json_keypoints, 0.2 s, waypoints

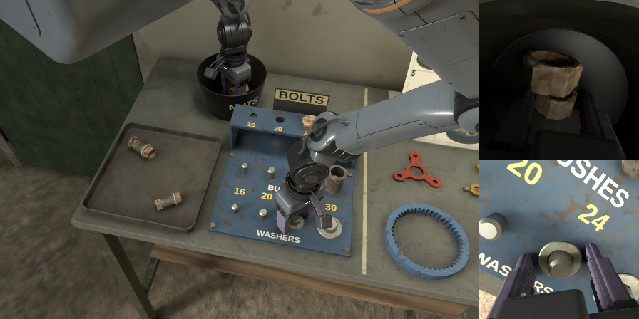R 235 -201 22, 0 0 -100, 97 -25 0, 56. L 440 177 25, 0 0 -100, -17 -99 0, 48. Base. Camera -185 -409 804, 46 42 -78, 67 -74 1
{"right": {"points": [234.3, -201.4, 142.1, 198.0, -191.7, 22.1, 271.2, -210.2, 22.1]}, "left": {"points": [440.2, 176.9, 145.3, 434.7, 143.5, 25.2, 446.3, 210.9, 25.3]}, "base": [0.0, 0.0, 0.000]}

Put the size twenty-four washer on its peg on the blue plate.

{"right": {"points": [234.7, -201.2, 170.1, 198.4, -191.5, 50.0, 271.7, -210.1, 50.2]}, "left": {"points": [440.2, 176.9, 174.2, 434.7, 143.5, 54.2, 446.3, 210.9, 54.3]}, "base": [-0.2, 0.0, 0.000]}
